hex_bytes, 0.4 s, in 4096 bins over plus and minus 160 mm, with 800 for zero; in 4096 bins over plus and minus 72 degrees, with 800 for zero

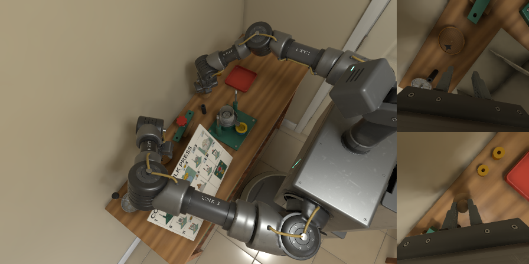R -88 1067 726, -12 94 32, 94 0 34, 23. L -263 987 341, 0 100 0, 99 0 -13, 42. Base. Camera 1993, -10 91 41, 99 11 0

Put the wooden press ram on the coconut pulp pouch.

63C8A740B8517FD72ED938008008008008008009DA800800800
